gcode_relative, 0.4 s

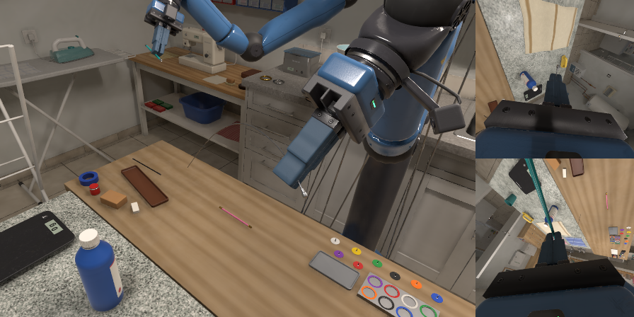R 712 -44 1290, 28 62 -73, -87 -16 -47, 4. L 588 613 1319, 65 20 -73, 63 40 66, 0. Camera 718 875 1517, -22 -81 -54, -97 24 4

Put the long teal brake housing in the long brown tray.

T1 G91 G1 X2.1 Y1.2 Z-4.6 A0.0 B0.0 C0.5 S0.2
T2 G91 G1 X-2.6 Y-15.1 Z-4.1 A0.3 B-0.7 C0.7 S0.4
